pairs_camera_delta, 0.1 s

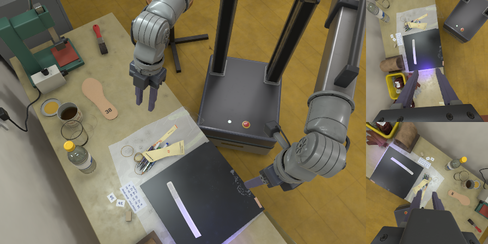R -102 -50 797, -15 58 80, -88 -45 16, 27. L 180 136 704, -19 34 92, 85 -40 33, 45. Camera 1077, -1 -44 -90

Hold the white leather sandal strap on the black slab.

R: position x=+13 y=+42 z=-25 rotation rx=-2.9 ry=+0.2 rz=+3.8 | L: position x=-46 y=-1 z=-3 rotation rx=+3.5 ry=-5.8 rz=-7.2
